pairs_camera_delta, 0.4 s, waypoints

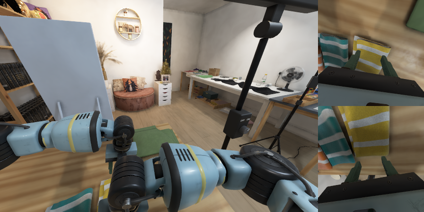R -108 343 296, -21 91 36, 91 5 41, 60. L -167 267 454, -20 91 36, 92 5 38, 60. Base. Head 6 26. Camera 818, 0 -90 -44

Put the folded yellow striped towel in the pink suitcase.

R: position x=+51 y=+1 z=+23 rotation rx=+0.7 ry=+0.9 rz=-1.7 | L: position x=+55 y=+3 z=+20 rotation rx=+0.8 ry=+0.5 rz=-0.8 | base forward=+0 left=+0 turn_left=+0.0 | head pan=+0.1 tilt=+0.0
